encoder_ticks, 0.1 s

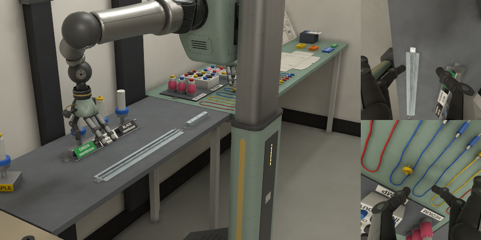R joints 84 87 -120 79 -55 8 -46, 329 -661 74, -1 3 -100, -65 76 3, 45, tips 0 -32 145, 23 102 129, 0 31 147, -23 102 129. L joints 102 83 -126 126 -71 -12 -50, 329 404 153, -3 1 -100, 100 0 -3, 65, tips 0 42 145, 23 -103 129, 0 -41 146, -23 -103 129. Torso joints 794. Base. Camera -738 1446 806, 51 -77 -38, -84 -55 -1
3002,3041,678,2946,1427,2134,1520,45,0,-32,145,23,102,129,0,31,147,-23,102,129,3212,2996,609,3478,1245,1911,1481,65,0,42,145,23,-103,129,0,-41,146,-23,-103,129,794,0,0,2048

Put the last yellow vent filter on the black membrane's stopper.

3005,3044,680,2954,1422,2128,1522,45,0,-31,145,23,102,129,0,31,147,-23,102,129,3212,3000,608,3474,1248,1912,1472,66,0,43,144,23,-103,129,0,-41,146,-23,-103,129,794,0,-35,2048
